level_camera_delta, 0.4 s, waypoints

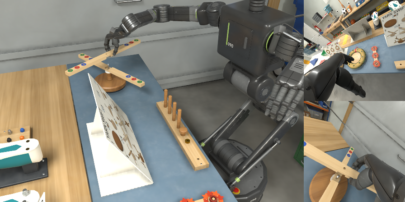R -214 662 1396, -14 99 1, -75 -11 66, 24, tips 15 26 124, 23 65 125, 7 66 125, -10 43 56, -22 42 51. L 361 468 652, -1 100 0, 70 0 71, 96, tips 15 12 123, 21 -106 124, 4 -106 125, -13 -107 122, -28 -104 102. Base. Camera 852, 0 58 82, 100 0 0

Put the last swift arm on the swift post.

R504541499497501499485t503530489i498485495m499487495r500499500l500500500 L500500500 B500500500
